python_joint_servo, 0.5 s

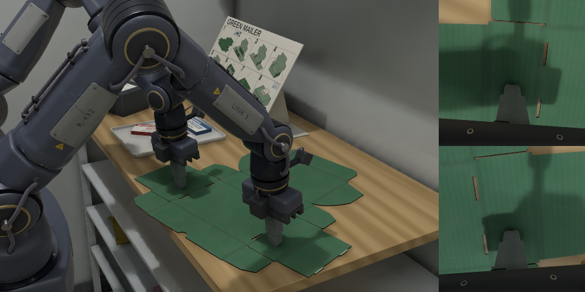R joints 4 36 -5 96 -22 39 -10, 521 -276 816, 15 3 -99, 27 -96 1, 0. L joints -23 46 7 101 -42 45 76, 451 15 816, 13 3 -99, 26 -96 0, 0. Torso joints 447. Base. Camera 17 -1001 1411, 42 80 -42, 89 -46 0
right.servo_j([0.077, 0.633, -0.095, 1.670, -0.377, 0.677, -0.168])
right.gripper.move(0.000)
left.servo_j([-0.397, 0.809, 0.130, 1.770, -0.734, 0.782, 1.321])
left.gripper.move(0.000)
torso.move(0.447)
base.move(0.000, 0.000, 0.000)

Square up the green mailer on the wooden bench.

right.servo_j([-0.079, 0.619, -0.197, 1.780, -0.378, 0.608, 0.133])
left.servo_j([-0.203, 0.835, 0.205, 1.652, -0.776, 0.812, 0.968])
